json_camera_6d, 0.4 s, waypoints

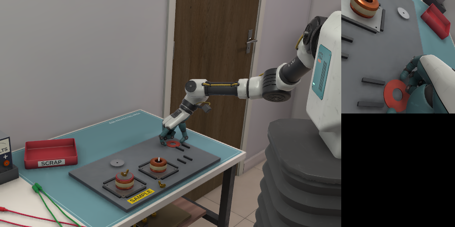R 10 119 1573, -5 93 37, -90 12 -42, 37, tips 15 11 113, 15 82 114, 6 44 75, -10 40 66, -22 39 59. Base. Camera 719, 5 -93 -38
{"arm": {"position": [0.010, 0.119, 1.573], "rotation": [0.435, 0.352, -0.829, -0.899, 0.122, -0.420], "gripper": 0.037, "thumb": [0.015, 0.011, 0.113], "index": [0.015, 0.082, 0.114], "middle": [0.006, 0.044, 0.075], "ring": [-0.010, 0.040, 0.066], "little": [-0.022, 0.039, 0.059]}, "base": [0.000, 0.000, 0.000]}

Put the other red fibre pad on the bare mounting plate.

{"arm": {"position": [0.010, 0.127, 1.578], "rotation": [0.437, 0.353, -0.828, -0.898, 0.124, -0.421], "gripper": 0.026, "thumb": [0.016, 0.018, 0.107], "index": [0.016, 0.076, 0.107], "middle": [0.006, 0.043, 0.074], "ring": [-0.010, 0.040, 0.067], "little": [-0.020, 0.039, 0.059]}, "base": [0.000, 0.000, 0.000]}
